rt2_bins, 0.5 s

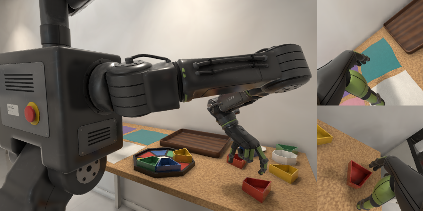R 418 -407 93, -1 0 -100, -30 -95 1, 90, tips 15 -6 124, 24 100 125, 7 99 125, -10 40 66, -21 39 60. L 546 196 211, 0 0 -100, -100 0 0, 96, tips 15 12 123, 21 -106 124, 4 -106 125, -13 -107 122, -28 -104 102. Base. Camera -263 -453 386, 86 49 -14, 50 -87 1

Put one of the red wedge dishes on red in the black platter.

0 130 103 115 128 128 141 16 128 128 128 128 128 128 128 128 128 128 128 128 128 128 128 128 128 128 128 128 128 0 128 128 128 128 128 128 128 128 128 128 128 128 128 128 128 128 128 128
